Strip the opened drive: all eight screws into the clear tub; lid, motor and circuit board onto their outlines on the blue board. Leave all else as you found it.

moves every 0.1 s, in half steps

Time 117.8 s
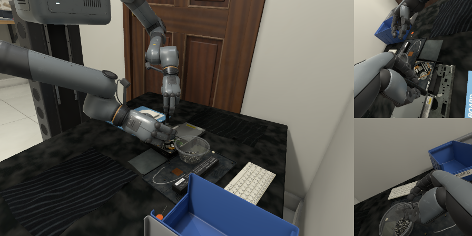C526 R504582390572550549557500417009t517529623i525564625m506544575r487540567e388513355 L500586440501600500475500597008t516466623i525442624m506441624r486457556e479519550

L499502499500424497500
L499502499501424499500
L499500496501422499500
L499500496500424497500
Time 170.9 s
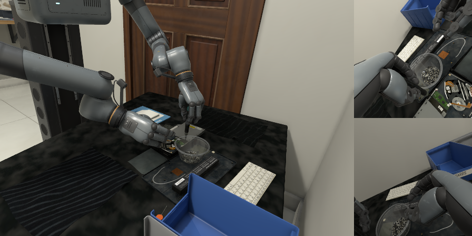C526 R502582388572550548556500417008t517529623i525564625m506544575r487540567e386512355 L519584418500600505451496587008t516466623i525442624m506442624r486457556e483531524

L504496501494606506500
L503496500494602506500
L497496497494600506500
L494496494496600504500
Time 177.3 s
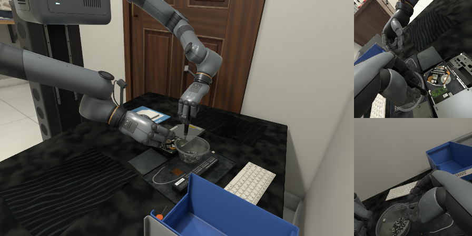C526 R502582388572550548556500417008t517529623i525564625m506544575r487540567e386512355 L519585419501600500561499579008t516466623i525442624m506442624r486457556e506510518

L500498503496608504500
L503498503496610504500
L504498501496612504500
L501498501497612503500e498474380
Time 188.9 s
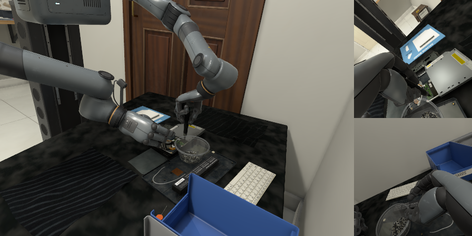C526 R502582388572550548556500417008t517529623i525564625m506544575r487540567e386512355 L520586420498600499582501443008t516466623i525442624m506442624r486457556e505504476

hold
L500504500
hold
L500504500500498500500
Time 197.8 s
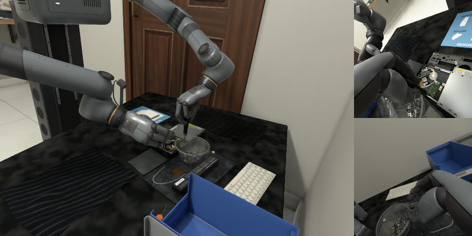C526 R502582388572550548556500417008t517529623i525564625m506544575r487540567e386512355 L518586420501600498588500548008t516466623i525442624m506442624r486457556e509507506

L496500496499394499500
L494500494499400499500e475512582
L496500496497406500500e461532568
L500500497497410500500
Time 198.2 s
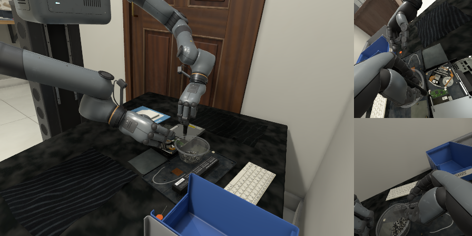C526 R502582388572550548556500417008t517529623i525564625m506544575r487540567e386512355 L518586419503600500531499595008t516466623i525442624m506442624r486457556e504510523

L503500500499408499500e435564540
L504500501499406499500
L503500500499400499500
L500502500500392497500
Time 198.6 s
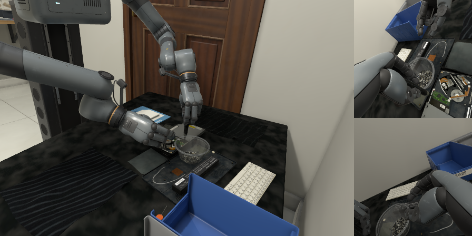C526 R502582388572550548556500417008t517529623i525564625m506544575r487540567e386512355 L518585418502600501463500593008t516466623i525442624m506442624r486457556e488526528

L499502499501388496500
L499502499501390496500
L499502499500388497500
L499502499500390497500e444532400
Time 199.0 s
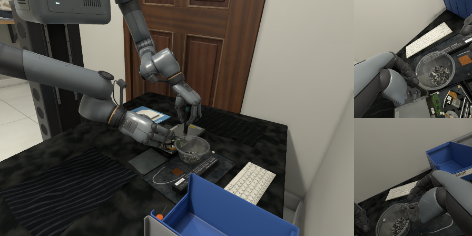C526 R502582388572550548556500417008t517529623i525564625m506544575r487540567e386512355 L519585418501600502406500535008t516466623i524442624m506442624r486457556e469540513

L499504499503390497500e488508401
L500504500503392497500e512492402
L501498501501410499500
L501492501503440500500
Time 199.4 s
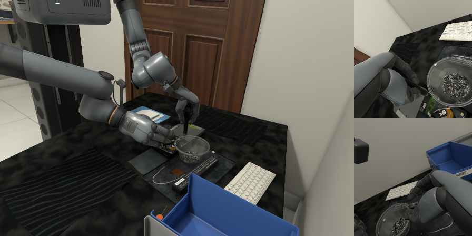C526 R502582388572550548556500417008t517529623i525564625m506544575r487540567e386512355 L519585418500600502408501461008t516466623i524442624m506442624r486457556e467541493

L503490500501502501500
L501492501500568503500
L500498503501604504500
L501498501500612506500
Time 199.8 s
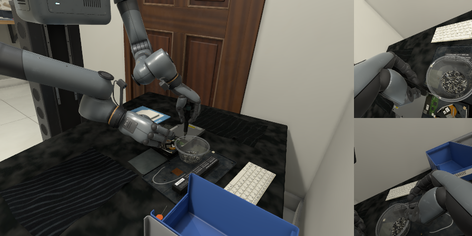C526 R502582388572550548556500417008t517529623i525564625m506544575r487540567e386512355 L519583418499600504400500495008t516466623i524442624m506442624r486457556e470541502

R501500501 L501498499499612504500e549472604
R500500500 L500498497496612504500
L500498500497614506500
L501498504496614504500
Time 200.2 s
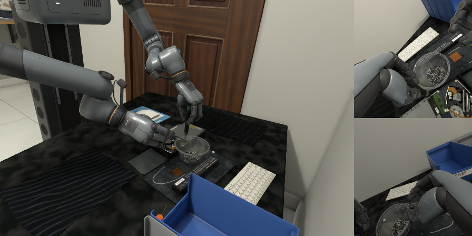C526 R502582388572550548556500417008t517529623i525564625m506544575r487540567e386512355 L519584418500600504422497563008t516466623i524442624m506442624r486457556e481533522

L503496503496608504500e588416547
L504496501494600506500
L501496499494596506500
L497496497496594504500
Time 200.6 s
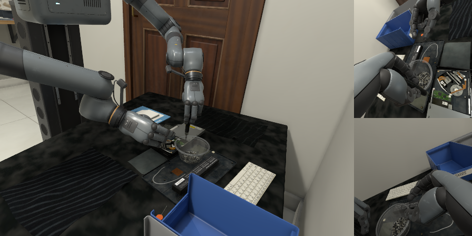C526 R502582388572550548556500417008t517529623i525564625m506544575r487540567e386512355 L519584418500600502499498600008t516466623i524442624m506442624r486457556e500515526

L494496497496594504500
L496496499496594504500
L497496500494598506500
L500498503494604506500
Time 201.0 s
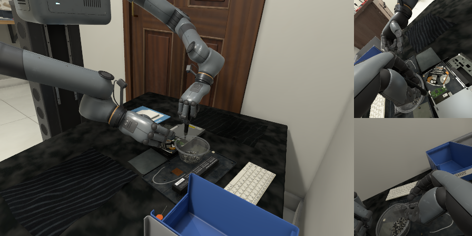C526 R502582388572550548556500417008t517529623i525564625m506544575r487540567e386512355 L519585419500600500565500576008t516466623i525442624m506442624r486457556e508508514

L503500503496610504500
L503498503497612503500
L501498501497612503500e495480380
L499498501496614501500
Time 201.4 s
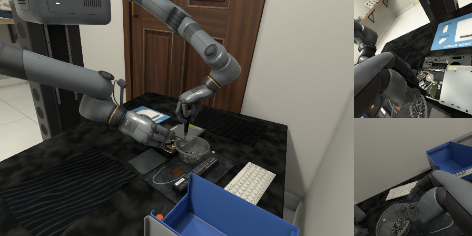C526 R502582388572550548556500417008t517529623i525564625m506544575r487540567e386512355 L520585420497600499600503504008t516466623i525442624m506442624r486457556e508506490

L500498500496608499500e484478405
L500502500497582497500
L499504501500552497500
L499504504500524497500
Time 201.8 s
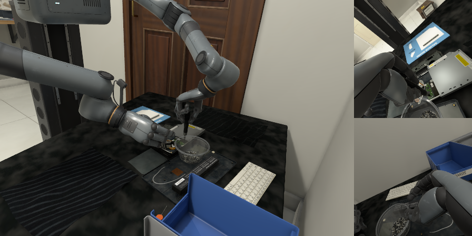C526 R502582388572550548556500417008t517529623i525564625m506544575r487540567e386512355 L520585420497600498586501449008t516466623i524442624m506442624r486457556e505503477

L499502501
hold
hold
L500500497
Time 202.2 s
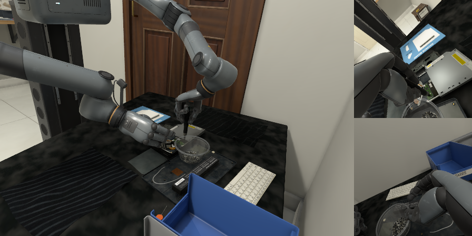C526 R502582388572550548556500417008t517529623i525564625m506544575r487540567e386512355 L520586420498600498582500443008t516466623i525442624m506442624r486457556e505503477

L501500499500502500500
L500500500
L500500500500500500500
hold
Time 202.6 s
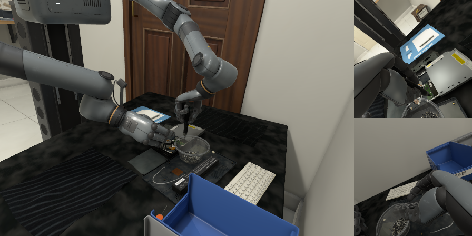C526 R502582388572550548556500417008t517529623i525564625m506544575r487540567e386512355 L520586420498600498582501443008t516466623i524442624m506442624r486457556e505503476

hold
hold
hold
hold
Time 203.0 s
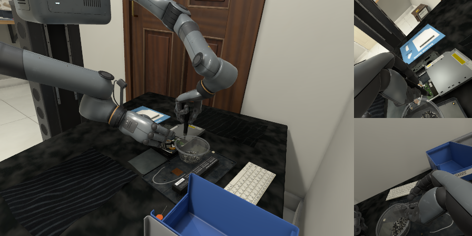C526 R502582388572550548556500417008t517529623i525564625m506544575r487540567e386512355 L520586420498600498582501443008t516466623i524442624m506442624r486457556e505503476

hold
L499502501
L499504501
hold
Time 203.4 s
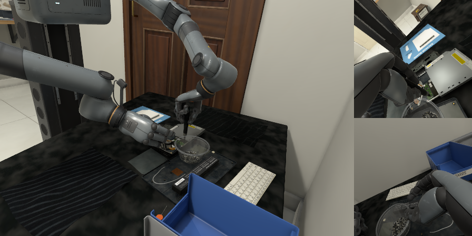C526 R502582388572550548556500417008t517529623i525564625m506544575r487540567e386512355 L520586420498600498582501443008t516466623i524442624m506442624r486457556e505503476

hold
L500502500500480500500
L500502500500458500500
R500500500 L499502501500430500500
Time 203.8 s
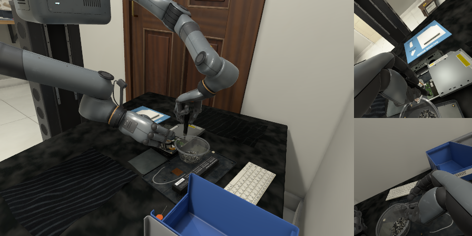C526 R502582388572550548556500417008t517529623i525564625m506544575r487540567e386512355 L519586420498600498590500456008t516466623i524442624m506442624r486457556e506504479

L497502503500406500500e521510585
L497502503500398500500
R501500501 L496500501500400500500
R500500500 L496500499500402500500t507464482
